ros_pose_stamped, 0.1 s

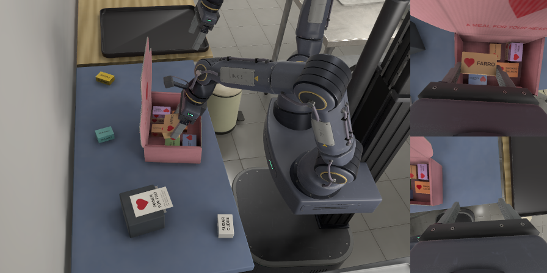R 427 -319 173, 34 3 -94, 9 -100 0, 91. L 495 32 107, 39 -4 -92, -10 -99 0, 78. Base. Camera 523 818 926, -10 -66 -74, -99 7 7
right_pose: {position: {x: 0.4275, y: -0.3193, z: 0.1735}, orientation: {x: -0.984, y: -0.044, z: -0.174, w: 0.008}}
right_gripper: {position: 0.0911}
left_pose: {position: {x: 0.4953, y: 0.0320, z: 0.1073}, orientation: {x: 0.978, y: -0.051, z: 0.201, w: 0.010}}
left_gripper: {position: 0.0775}
base: {forward: 0.0000, left: 0.0000, turn_left: 0.000}

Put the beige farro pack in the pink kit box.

right_pose: {position: {x: 0.4275, y: -0.3195, z: 0.1733}, orientation: {x: -0.984, y: -0.044, z: -0.174, w: 0.008}}
left_pose: {position: {x: 0.4937, y: 0.0249, z: 0.0676}, orientation: {x: 0.979, y: -0.029, z: 0.200, w: 0.005}}
left_gripper: {position: 0.0753}
base: {forward: 0.0000, left: -0.0001, turn_left: 0.000}
